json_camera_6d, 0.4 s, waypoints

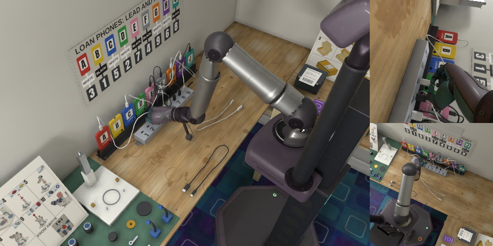R -144 -39 1480, -44 -25 86, -89 27 -37, 0, tips 17 37 106, 19 53 108, 7 45 63, -10 43 57, -22 41 51. Base. Camera 1168, 0 -65 -76
{"arm": {"position": [-0.144, -0.039, 1.480], "rotation": [0.141, 0.927, 0.346, -0.887, 0.274, -0.372], "gripper": 0.000, "thumb": [0.017, 0.037, 0.106], "index": [0.019, 0.053, 0.108], "middle": [0.007, 0.045, 0.063], "ring": [-0.010, 0.043, 0.057], "little": [-0.022, 0.041, 0.051]}, "base": [0.000, 0.000, 0.000]}

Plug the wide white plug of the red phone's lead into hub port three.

{"arm": {"position": [-0.143, -0.039, 1.479], "rotation": [0.143, 0.927, 0.347, -0.887, 0.276, -0.371], "gripper": 0.007, "thumb": [0.018, 0.030, 0.107], "index": [0.018, 0.063, 0.107], "middle": [0.006, 0.043, 0.073], "ring": [-0.010, 0.041, 0.064], "little": [-0.021, 0.040, 0.057]}, "base": [0.000, 0.000, 0.000]}
